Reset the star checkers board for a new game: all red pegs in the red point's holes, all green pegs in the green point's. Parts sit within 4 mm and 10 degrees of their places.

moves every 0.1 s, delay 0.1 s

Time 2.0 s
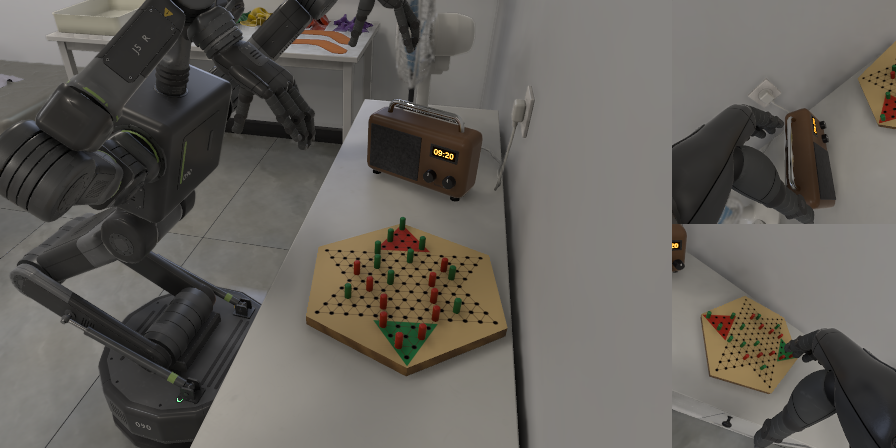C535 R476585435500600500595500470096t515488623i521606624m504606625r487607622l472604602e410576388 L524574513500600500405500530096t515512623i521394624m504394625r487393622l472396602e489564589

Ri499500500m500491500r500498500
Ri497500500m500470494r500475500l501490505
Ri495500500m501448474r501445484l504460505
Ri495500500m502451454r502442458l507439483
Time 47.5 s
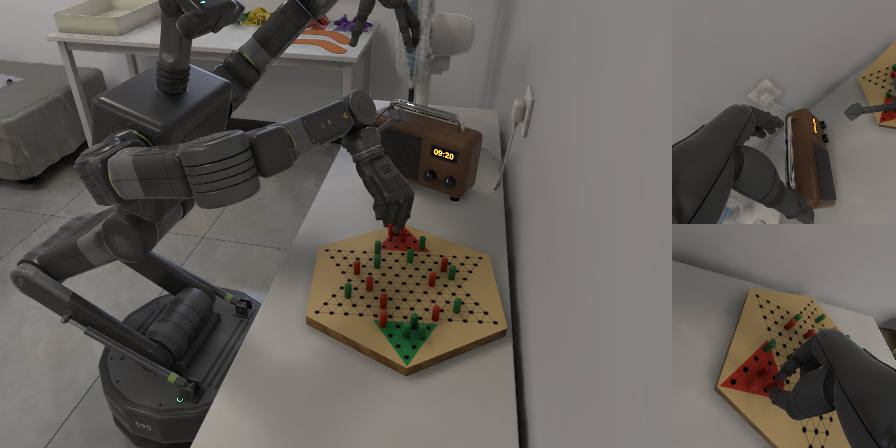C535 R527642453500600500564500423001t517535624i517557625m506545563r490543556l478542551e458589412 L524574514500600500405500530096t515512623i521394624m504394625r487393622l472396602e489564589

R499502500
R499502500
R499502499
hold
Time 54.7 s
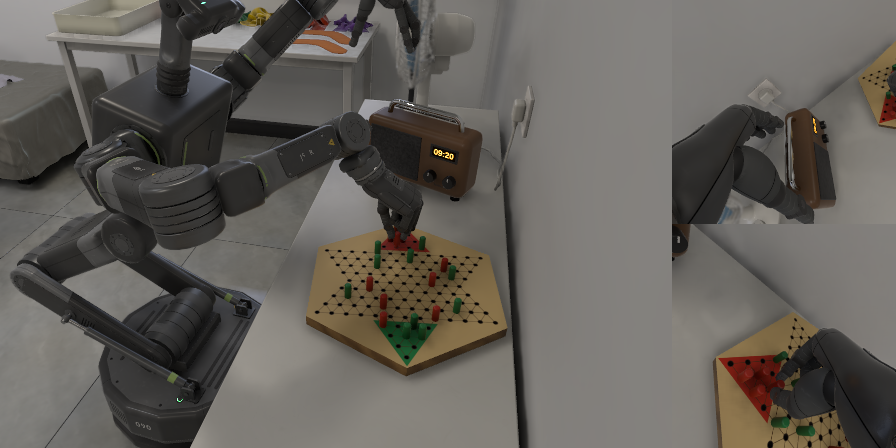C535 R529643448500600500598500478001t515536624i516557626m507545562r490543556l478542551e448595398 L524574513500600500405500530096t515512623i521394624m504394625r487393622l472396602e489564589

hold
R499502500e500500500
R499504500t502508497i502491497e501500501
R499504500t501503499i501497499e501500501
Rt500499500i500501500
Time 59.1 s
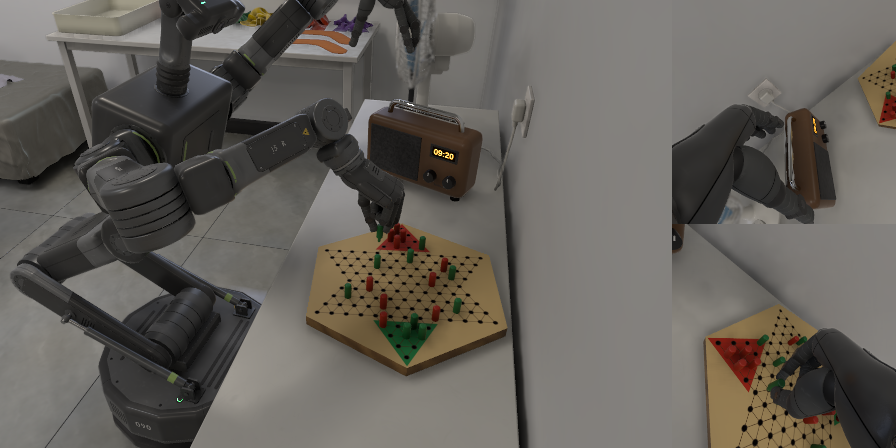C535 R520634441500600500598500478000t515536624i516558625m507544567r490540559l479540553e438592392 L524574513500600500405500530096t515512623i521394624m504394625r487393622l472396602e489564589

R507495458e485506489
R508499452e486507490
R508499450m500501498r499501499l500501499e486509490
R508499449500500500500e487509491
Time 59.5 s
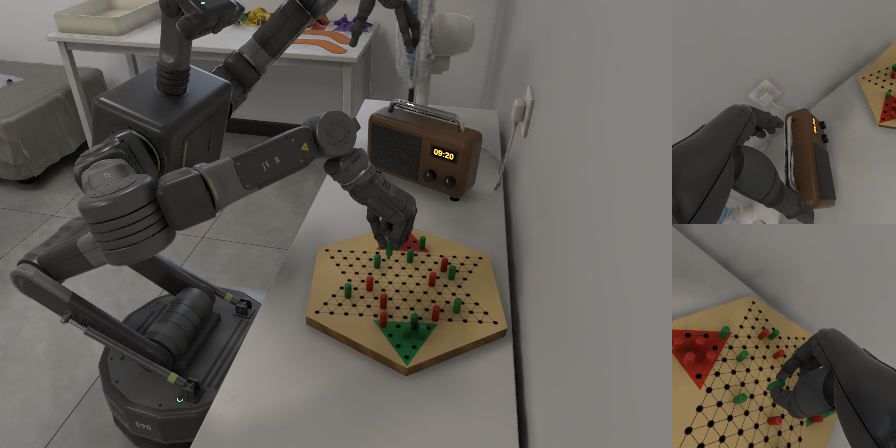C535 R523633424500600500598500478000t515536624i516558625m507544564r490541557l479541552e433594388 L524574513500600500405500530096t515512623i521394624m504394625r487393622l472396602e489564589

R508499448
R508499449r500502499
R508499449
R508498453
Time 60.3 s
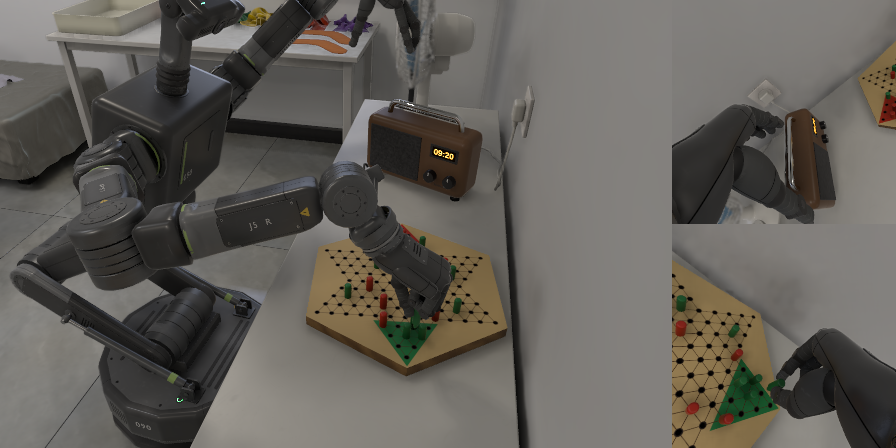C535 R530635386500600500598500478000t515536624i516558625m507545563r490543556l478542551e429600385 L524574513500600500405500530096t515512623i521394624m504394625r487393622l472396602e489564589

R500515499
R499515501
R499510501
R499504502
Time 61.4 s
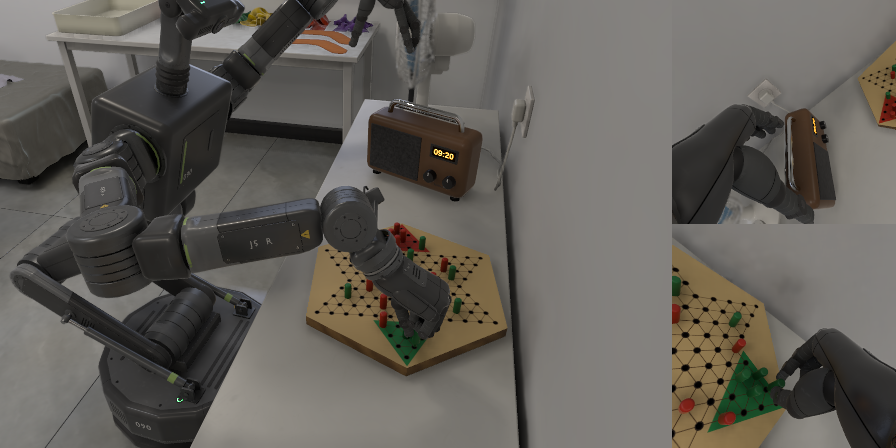C535 R530642385500600500598500478000t515536624i516558625m507545563r490543556l478542551e428603384 L524574513500600500405500530096t515512623i521394624m504394625r487393622l472396602e489564589

hold
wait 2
R498500502
R498501502
R498502501
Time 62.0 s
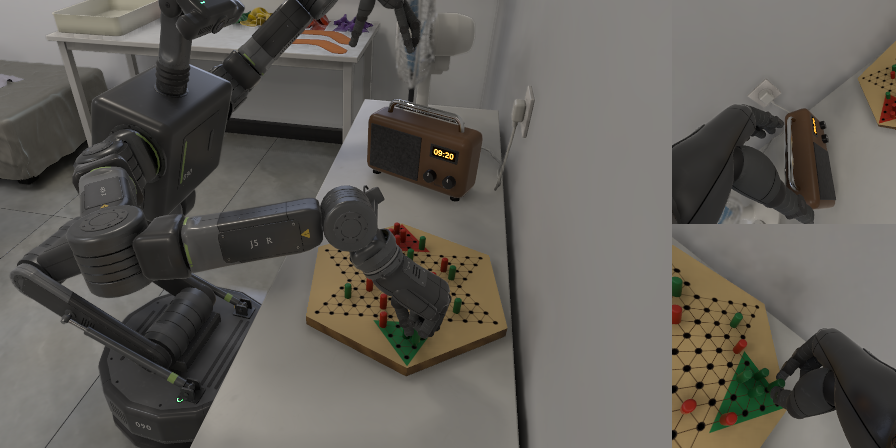C535 R530642385500600500598500478000t515536624i516558625m507545563r490543556l478542551e428603384 L524574513500600500405500530096t515512623i521394624m504394625r487393622l472396602e489564589

R499502501
hold
hold
hold
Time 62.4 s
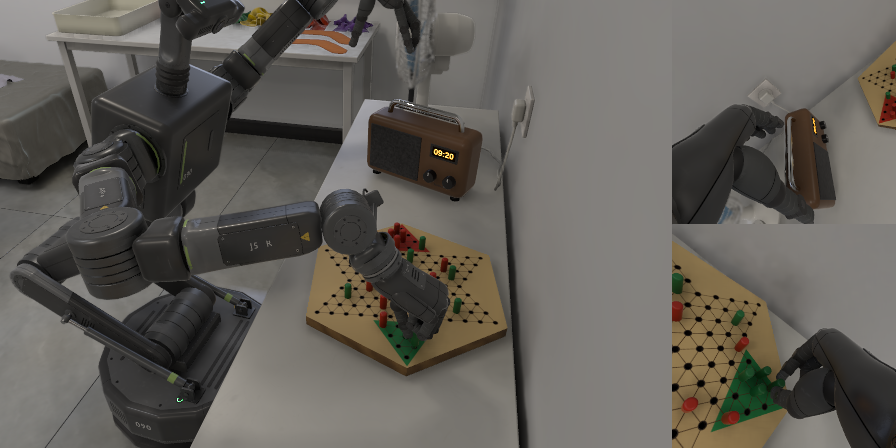C535 R530643385500600500598500478000t515536624i516558625m507545563r490543556l478542551e428603384 L524574513500600500405500530096t515512623i521394624m504394625r487393622l472396602e489564589

R499501501
R499503501t502508498i501492498
R499503501t500503499i500497499
R500501501t500499500i500501500
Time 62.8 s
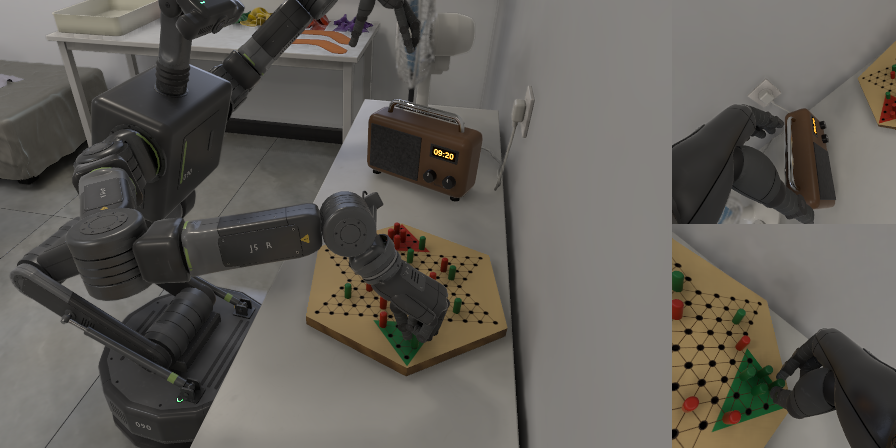C535 R530645385500600500598500478000t515536624i516559626m507545563r490543556l478542551e427604384 L524574513500600500405500530096t515512623i521394624m504394625r487393622l472396602e489564589

Rt500499500
R499499501t500498500i500502500
Rt500498500i500502500
R499498501t500497500i499503500
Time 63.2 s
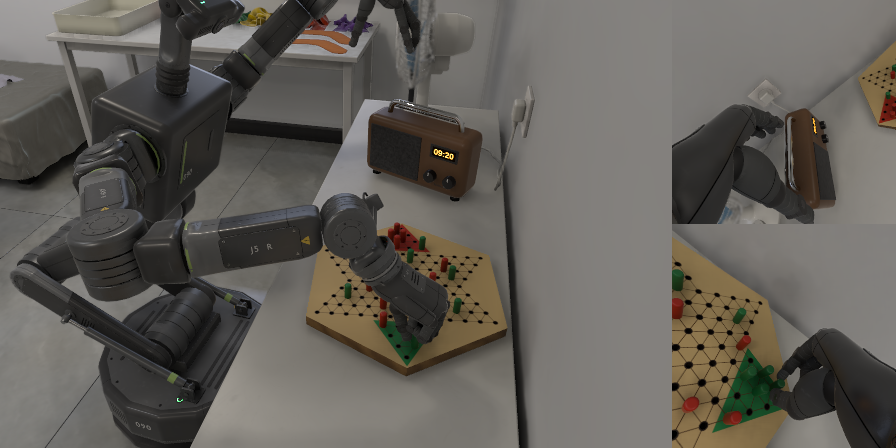C535 R530645385500600500598500478004t515534624i516561625m507545563r490543556l478542551e427604384 L524574513500600500405500530096t515512623i521394624m504394625r487393622l472396602e489564589

R500494501t500497500m500500502r500499502l500499502
R500489502t500497500m500499507r500498506l501497503
R503484506500501500500m500500505r500499504l501498505
R507482511500503500500m500500503r500497504l500499503
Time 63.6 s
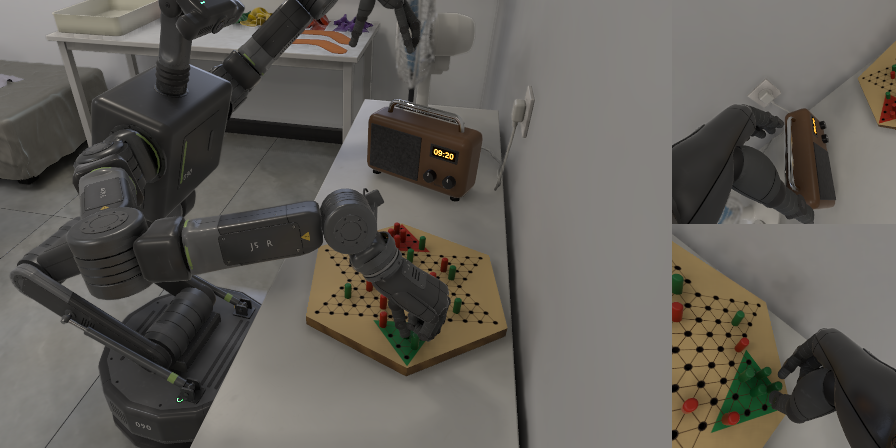C535 R530643386500600500597500478008t515530624i515563626m507544567r490541560l479539554e428603384 L524574513500600500405500530096t515512623i521394624m504394625r487393622l472396602e489564589

R513485520500505500500m499498504r500498504l500500502
R517492527500506500500m499498504l500500502e522490513
R518498529500507500500r500500502
R516500524499506500500m500501502r500500502l501500502
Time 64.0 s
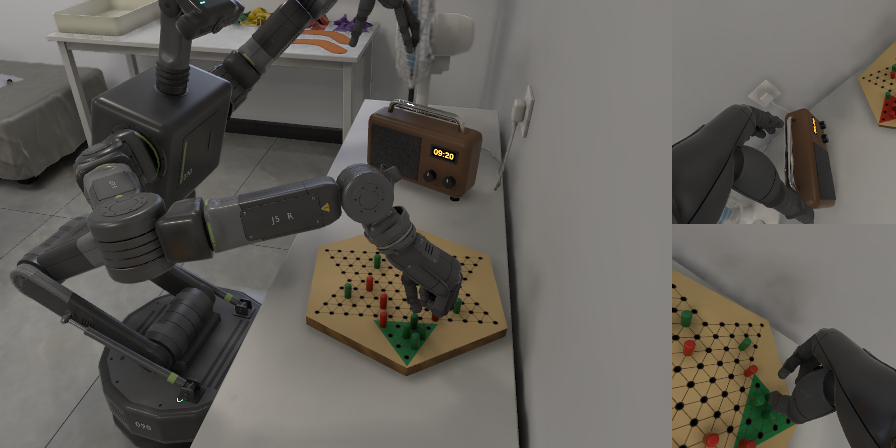C535 R536638394500600501596500471008t515530624i515564626m506542572r490539564l478539557e434600387 L524574513500600500405500530096t515512623i521394624m504394625r487393622l472396602e489564589

R510502516499504500500r500501502
R504503509500502500500l500500502
Rm500501502l500500501
hold
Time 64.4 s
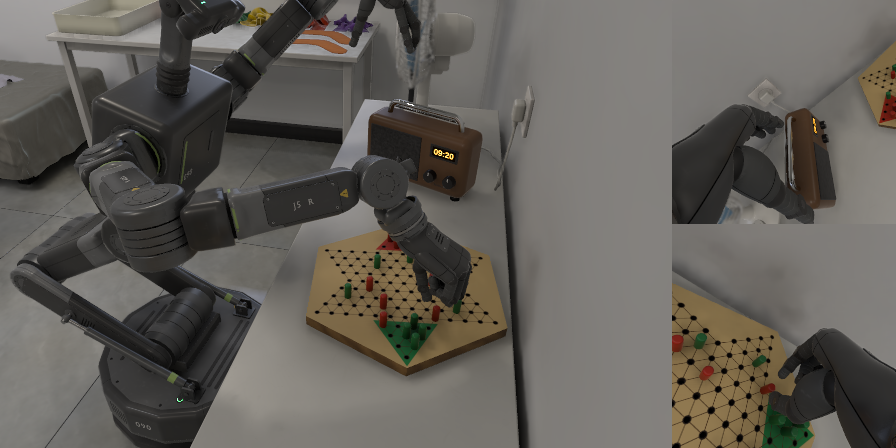C535 R540640400499600500594501466008t515530624i515564626m506543573r490540566l479539559e440599391 L524574513500600500405500530096t515512623i521394624m504394625r487393622l472396602e489564589

R500498501
hold
R499500501
R499504500
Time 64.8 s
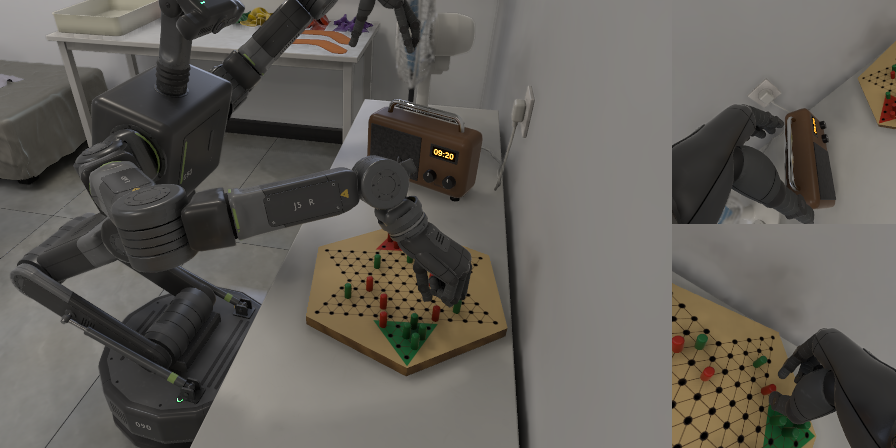C535 R540640400500600500594500466009t515530624i515564626m506544575r490540566l479539559e440599391 L524574513500600500405500530096t515512623i521394624m504394625r487393622l472396602e489564589

R499508500
R499511500
R499511500t500503500i500496500
R499507501t501505500i501494500
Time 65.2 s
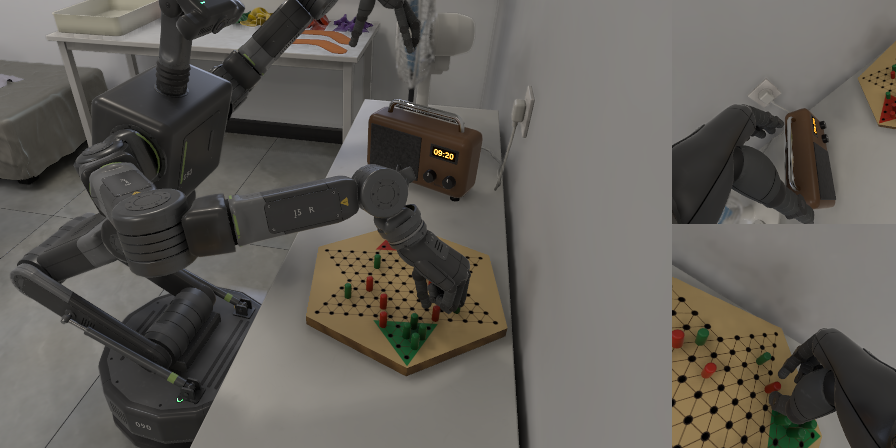C535 R540644400500600500594500466008t515530624i515563626m506544575r490540566l479539559e440600391 L524574513500600500405500530096t515512623i521394624m504394625r487393622l472396602e489564589

Rt500505500i501494500
Rt500505500i501494500
Rt500501499i500497499
R500499501t501505498i501494497m500500499r500500499l500500499
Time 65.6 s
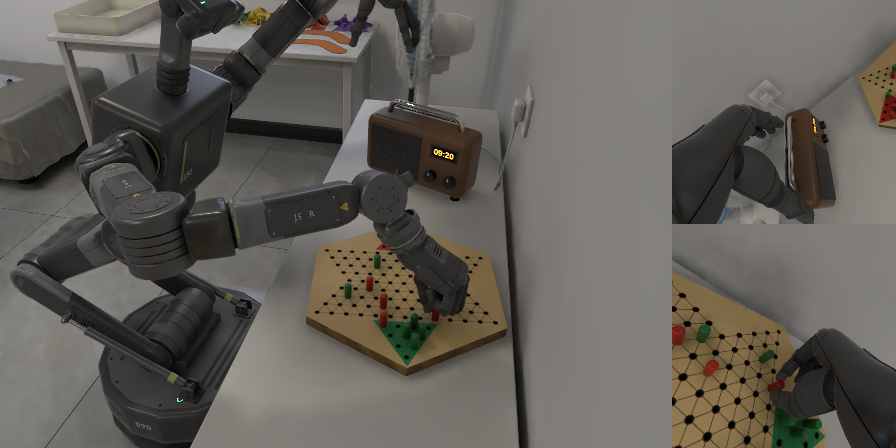C535 R540645400500600500594500466002t515534625i516558626m506544575r490540566l479539559e440601390 L524574513500600500405500530096t515512623i521394624m504394625r487393622l472396602e489564589

Rt501510497i502490496m500500497r500500497l501500497
R499496501t501512496i502489496
R499493501m500500497r500500497l501501497
R499489501m500500497r500500497
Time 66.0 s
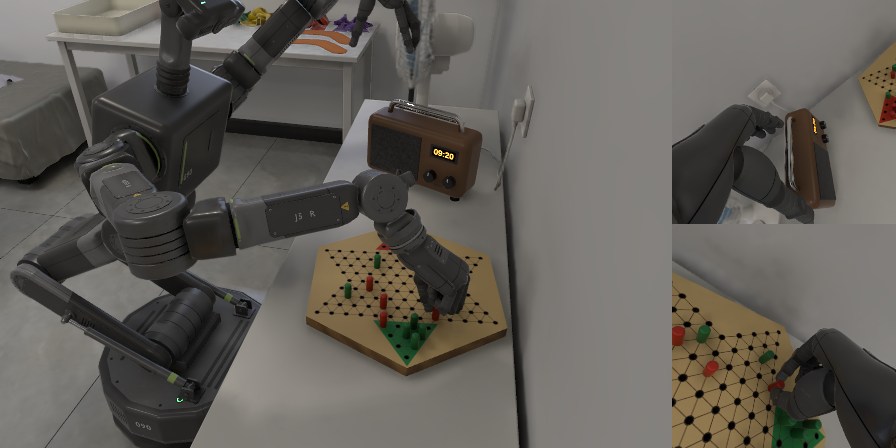C535 R540644400500600500594500466000t515535624i516557625m506544572r490540563l479539557e440601391 L524574513500600500405500530096t515512623i521394624m504394625r487393622l472396602e489564589

R499487501m500500497r500500497l500500498
R499481501m500500497r500500497l500500498e501491503
R499478502500501500500e501490504
R499478508500503500500m500500497r500501497l500501498e504489506
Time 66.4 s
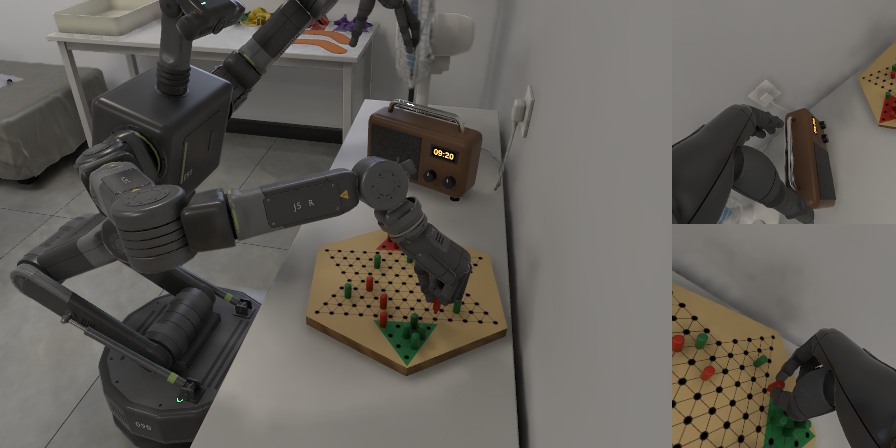C535 R540639400500600500594500466000t515535624i516557625m506544568r490540560l479540554e440599391 L524574513500600500405500530096t515512623i521394624m504394625r487393622l472396602e489564589

R498481517500504500500
R497489531500507500500m500500497l500501498
R497496541500511500500m500500497r499501498
R496499548499513500500
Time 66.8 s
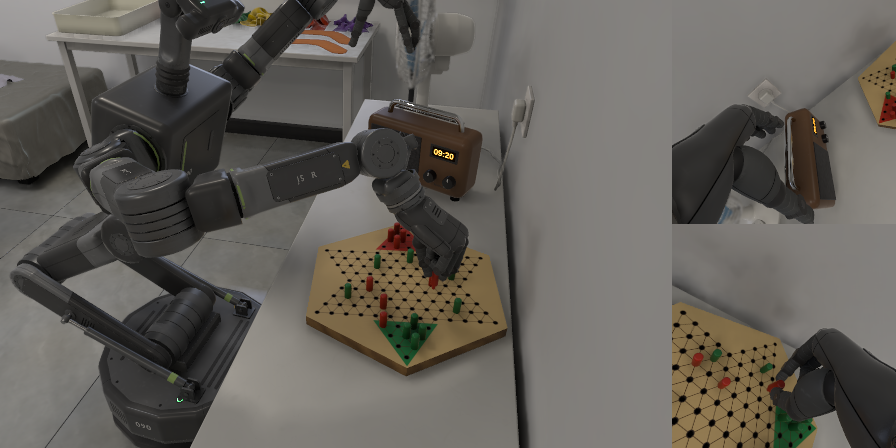C535 R540633409500600501591500458000t515535624i516557625m506544565r490541557l478541552e441594394 L524574513500600500405500530096t515512623i521394624m504394625r487393622l472396602e489564589

R496498552499513500500e519486521
R495498553500513500500m500501499r500502499l500501500e522486525
R495498552500514500500e523487528
R496499551500514500500e525490531
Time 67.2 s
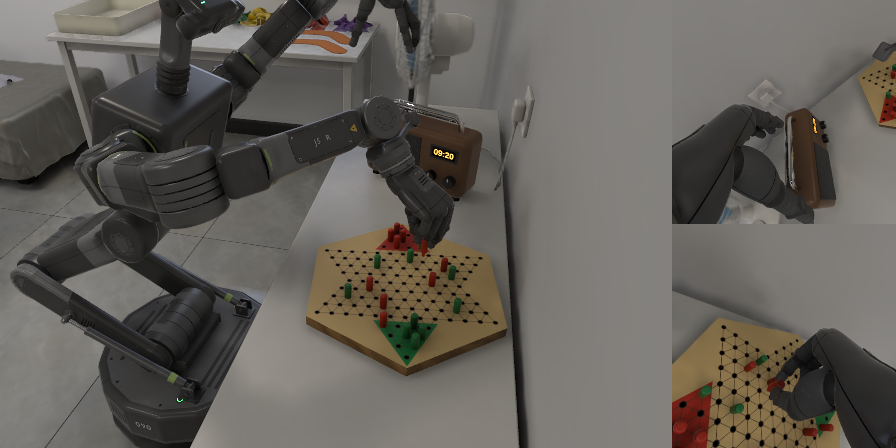C535 R538632430500600500581500441001t515535624i516557625m507545563r490543556l478542551e449589401 L524574513500600500405500530096t515512623i521394624m504394625r487393622l472396602e489564589

R496500551500513500500e525492534
R496499547500512500500e523494534
R496499541501511500500e519495532
R496504529501508500500
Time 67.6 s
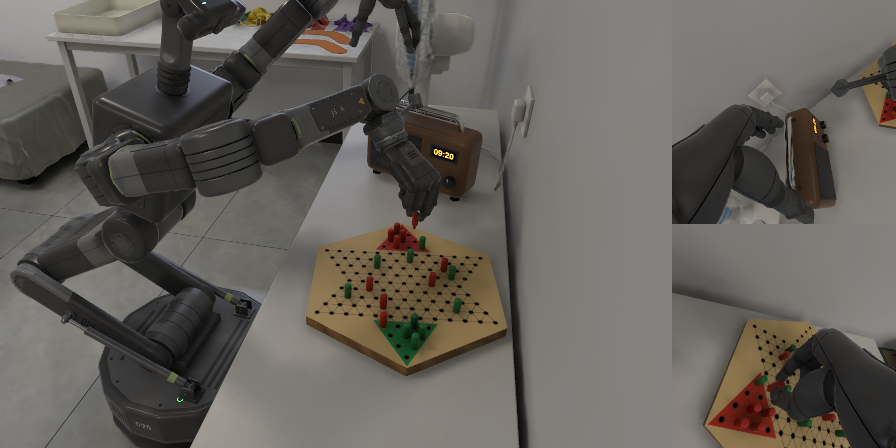C535 R537633451500600499568499427001t515535624i516557625m507545563r490543556l478542551e459585415 L524574514500600500405500530096t515512623i521394624m504394625r487393622l472396602e489564589

R498509517500504501500
R499514506
R499517501
R498515500500500499500
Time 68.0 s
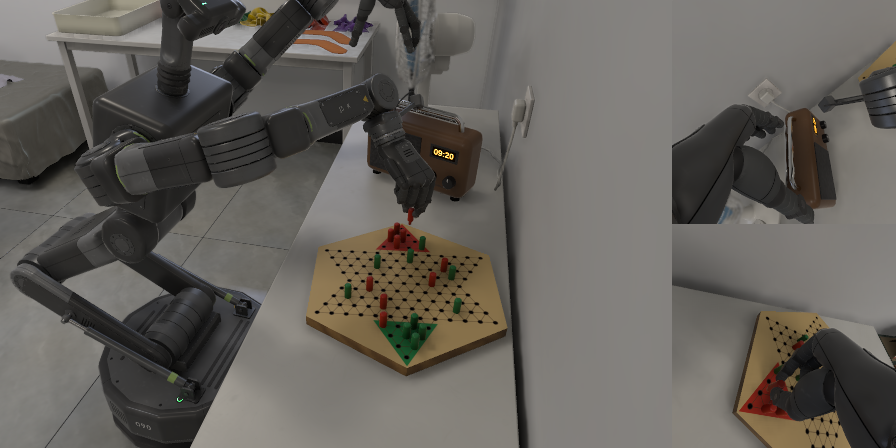C535 R537637458499600500564500423001t515535624i516557625m507545563r490543556l478542551e463586421 L524574514500600500405500530096t515512623i521394624m504394625r487393622l472396602e489564589

R499511500
R499505500
hold
hold
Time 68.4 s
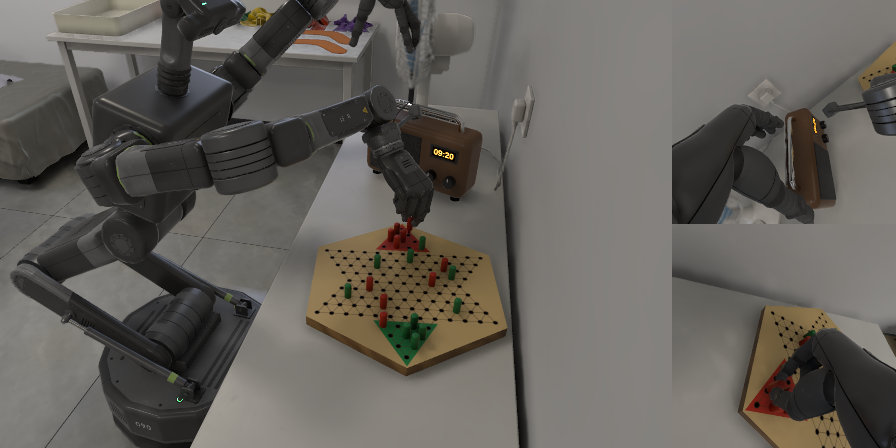C535 R537642458500600500564500423001t515535624i516557625m507545563r490543556l478542551e464588421 L524574514500600500405500530096t515512623i521394624m504394625r487393622l472396602e489564589

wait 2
R499499499t502511497
R498499498
hold
R499499499
hold
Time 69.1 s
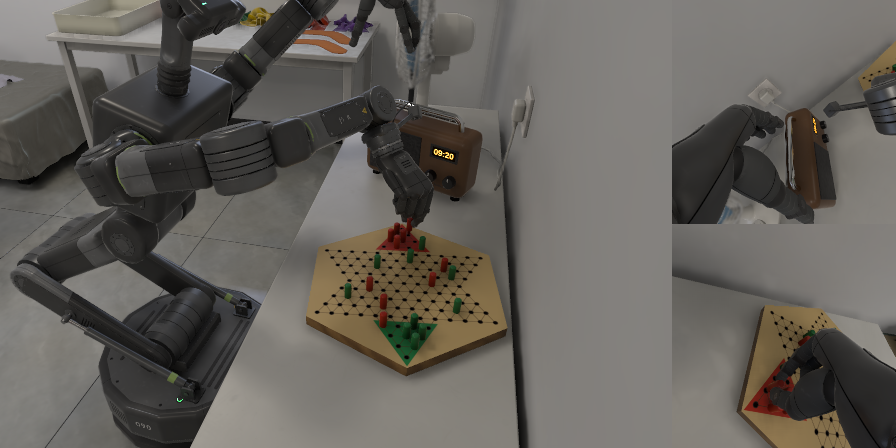C535 R536642457500600500564500423001t516535624i516557625m507545563r490543556l478542551e464588420 L524574514500600500405500530096t515512623i521394624m504394625r487393622l472396602e489564589

hold
hold
R499501501
R499502501
R499503500
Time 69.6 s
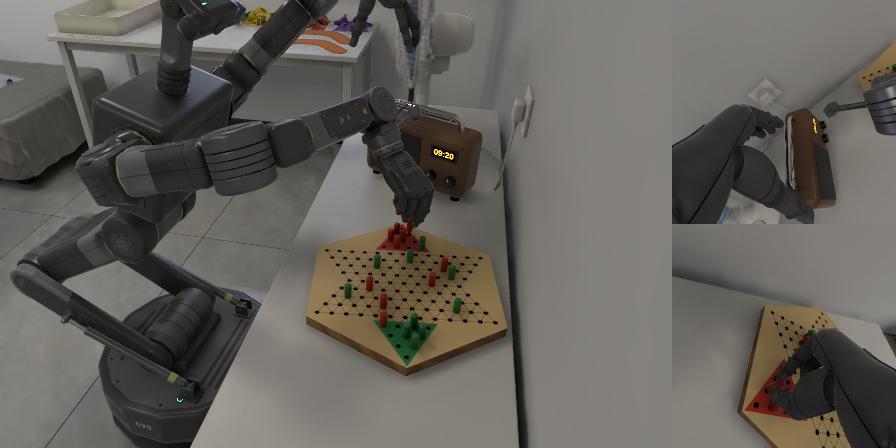C535 R537642457500600500564500423001t516535624i516557625m507545563r490543556l478542551e464589420 L524574514500600500405500530096t515512623i521394624m504394625r487393622l472396602e489564589

hold
hold
R499500500
hold
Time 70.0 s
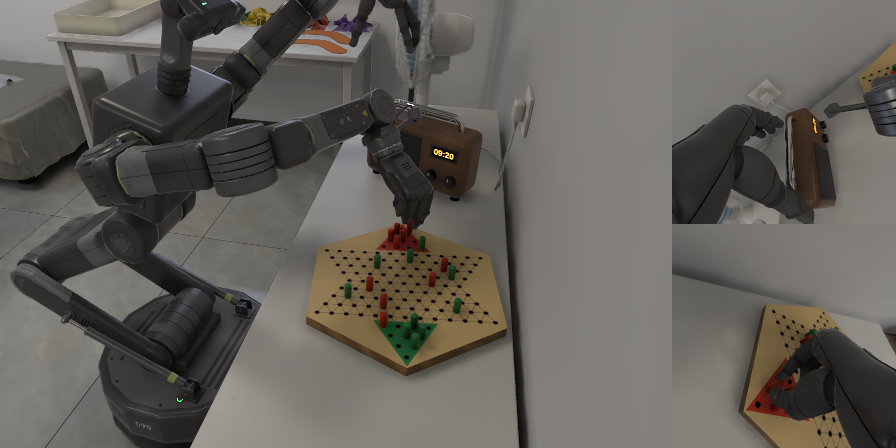C535 R537643457500600500564500423001t516535624i516557625m507545563r490543556l478542551e464589420 L524574514500600500405500530096t515512623i521394624m504394625r487393622l472396602e489564589

hold
hold
R498502500
R498504500t501508498i501492498
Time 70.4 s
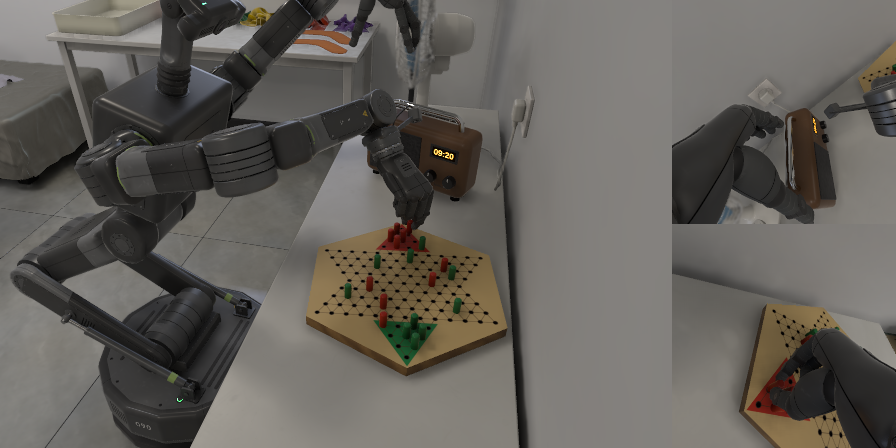C535 R537643458500600500564500423001t516535624i516557625m507545563r490543556l478542551e464589420 L524574514500600500405500530096t515512623i521394624m504394625r487393622l472396602e489564589

R499504499t500503499i500497499
Rt500499500i500500499
Rt500499500i500501500
R499499500t500498500i500502500
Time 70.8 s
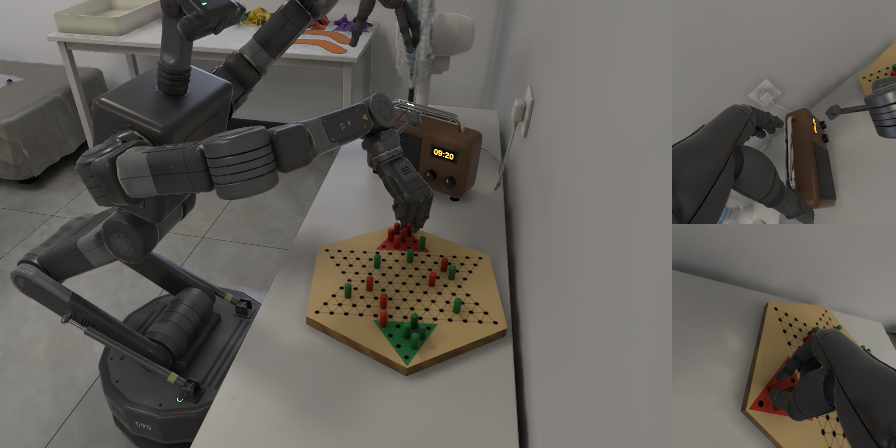C535 R536645457500600500564500423003t515534624i516558625m507545563r490543556l478542551e464590420 L524574514500600500405500530096t515512623i521394624m504394625r487393622l472396602e489564589

Rt500498500i500502500
R499498500t500497500i500503500
R499494500t500498500i499503500m500499503r500498502l500499502
R499489499i499503500m500500504r500499504
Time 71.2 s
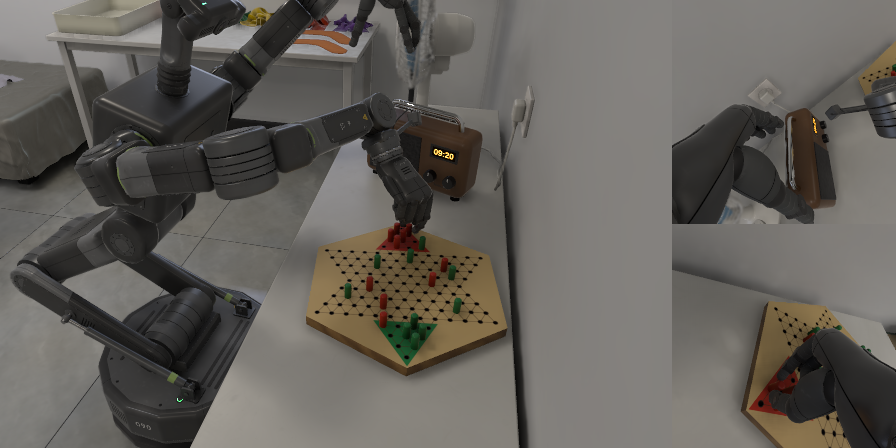C535 R536645457500600500564500423007t515531624i516561625m507545563r490543556l478542551e464590420 L524574514500600500405500530096t515512623i521394624m504394625r487393622l472396602e489564589

R500485496501499500500m500499508r500498507l501498505
R502483492501497500500l501499503e495492497
R505486485500495500500m500501504r500500503
R508492481500494500500m500500502r500500502l501499503
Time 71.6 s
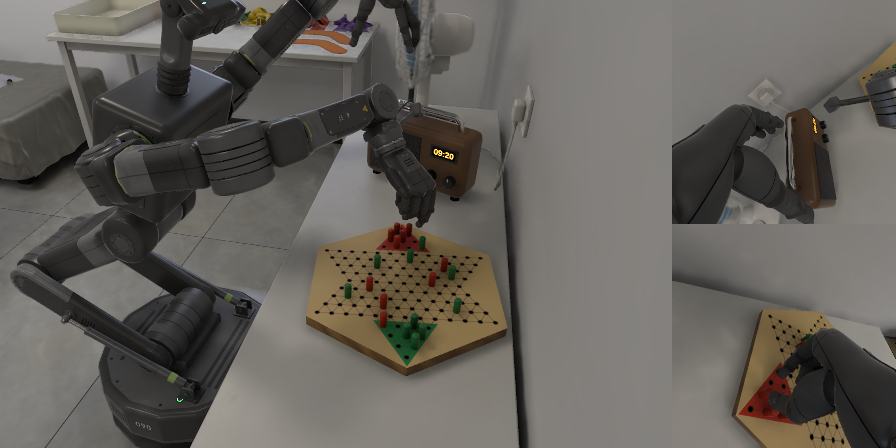C535 R537639455500600500566500425008t515531624i515564625m507544571r490541563l478540556e463588419 L524574514500600500405500530096t515512623i521394624m504394625r487393622l472396602e489564589

R508499480500494500500m499500502r500500502
R507501482500494500500r500500502
R504502489500495500500m500500502r500500502l500500502
R502502494r500499501
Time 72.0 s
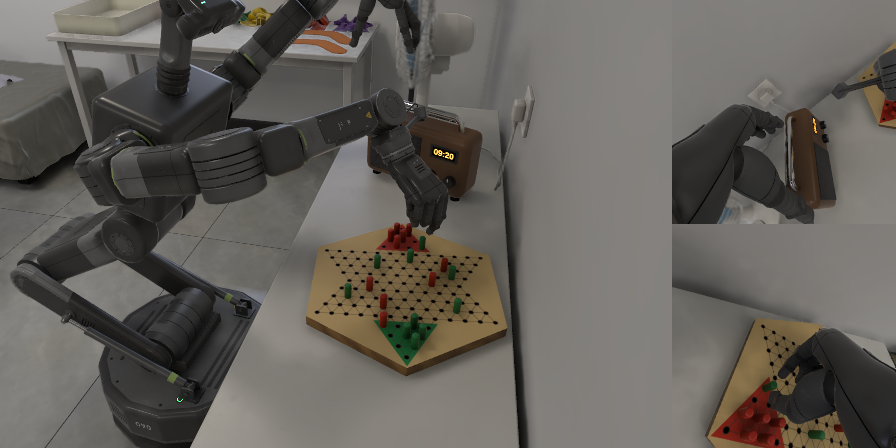C535 R541639447499600500573501431008t515530624i515564625m506544573r490541565l479539558e460589415 L524574513500600500405500530096t515512623i521394624m504394625r487393622l472396602e489564589

hold
hold
hold
R498504500
R498509500
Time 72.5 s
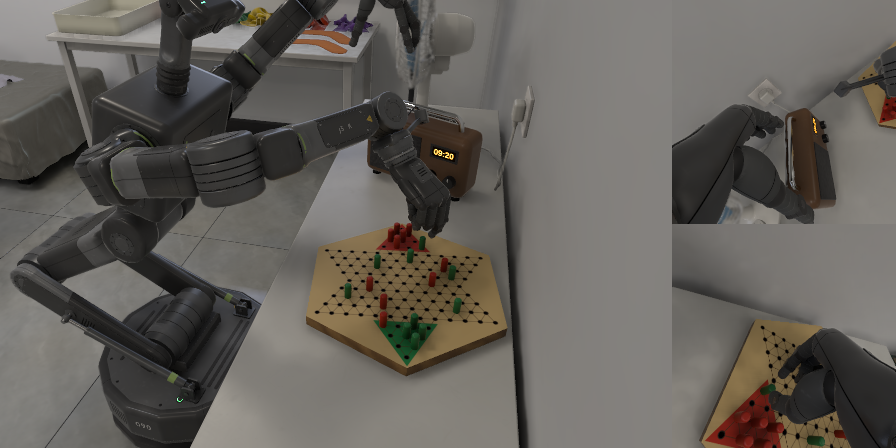C535 R541640447500600500573500432008t515530624i515564625m507544574r490540566l479539560e460589414 L524574514500600500405500530096t515512623i521394624m504394625r487393622l472396602e489564589

R499512500
R499511500t500502500i500497500
R499507500t500505500i501495500
Ri501495500
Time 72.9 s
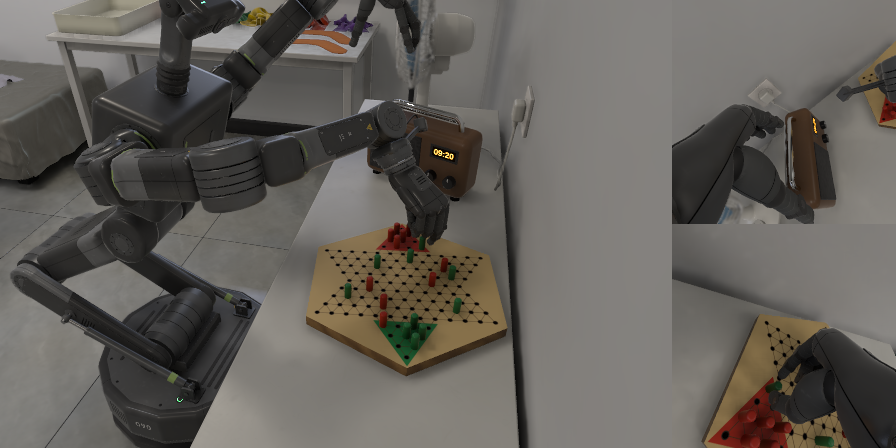C535 R541644447500600500573500432008t515531624i515563625m506544574r490540566l479539560e461592413 L524574514500600500405500530096t515512623i521394624m504394625r487393622l472396602e489564589

R499500500t500504500i501495500
Ri500497500
Rt500504499i500496499l500500499
R499498499t501508497i501492497m500500497r500501498l500500498
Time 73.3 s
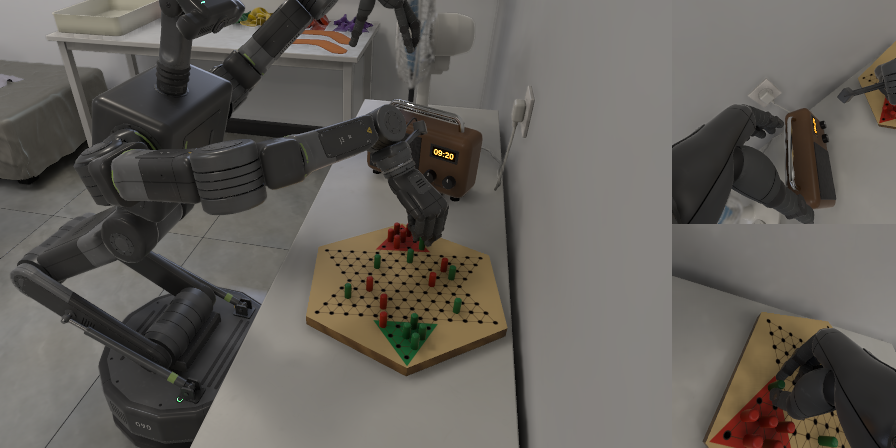C535 R541645447500600500573500432002t515534625i516559626m506544574r490540566l479539560e461592413 L524574514500600500405500530096t515512623i521394624m504394625r487393622l472396602e489564589

R499496499t501511496i502489496r500500497l501500497
R499493500m500500497r500500497
R499490500t501511497i502489496m500500497r500500497l501501497
R499487500m500500497r500500497
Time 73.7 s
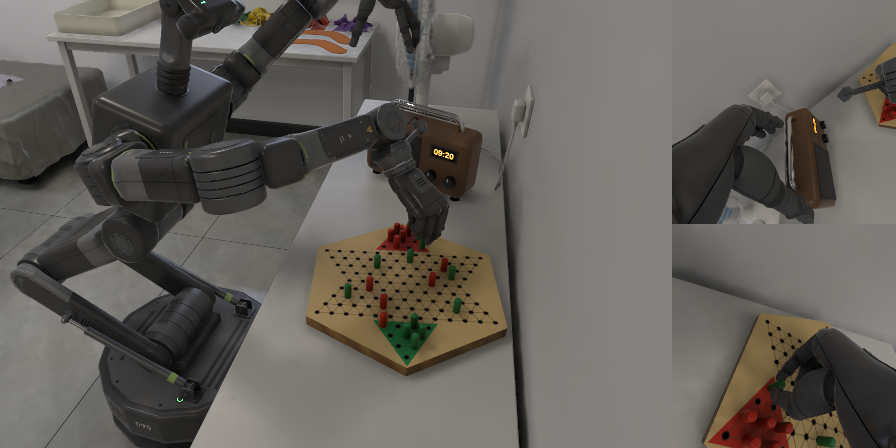C535 R541644446500600500573500432000t515536624i516557625m507544571r490540563l479539557e461592413 L524574513500600500405500530096t515512623i521394624m504394625r487393622l472396602e489564589

R499482500m500500497r500500497l500500498e499492503
R498478499m500500497r500500497l500500498e497488503
R498478492500501499500
R497482482500503500500m500500497r500501497l500501498
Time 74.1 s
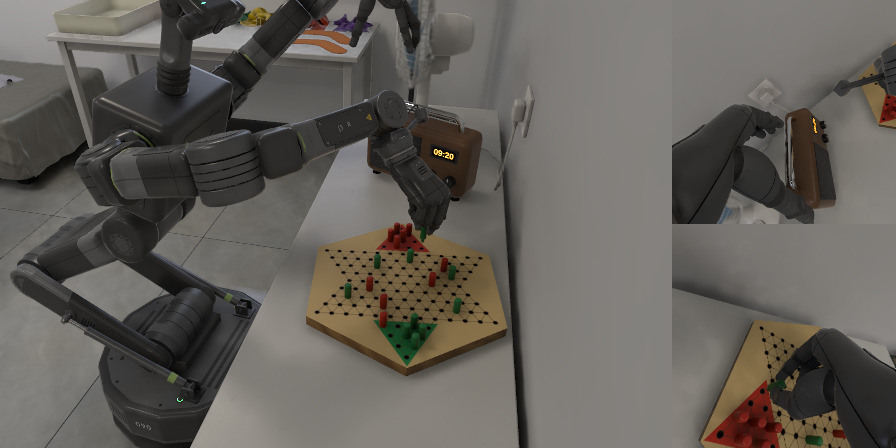C535 R541638446500600500573500432000t515536624i516557625m507544567r490540560l479540554e460588414 L524574514500600500405500530096t515512623i521394624m504394625r487393622l472396602e489564589

R496489467500505500500
R496495454500506500500m500500497
R495499445500507500500m500501498r499501499l500501499e485505479
R494499443500508500500e484505480
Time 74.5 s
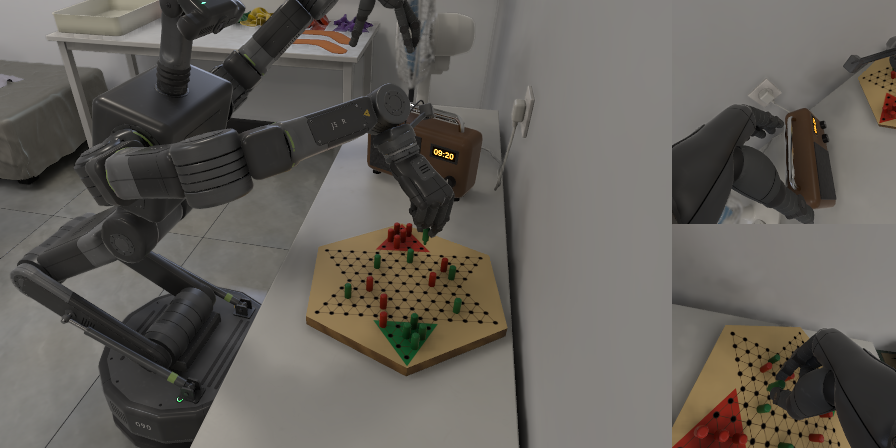C535 R540633434500600500569500428000t515536624i516557625m507544564r490541557l479541552e455588409 L524574514500600500405500530096t515512623i521394624m504394625r487393622l472396602e489564589

R494498443500509500500e485503483
R494499444499508500500r500502499
R494499448499508500500
R495500454500507500500
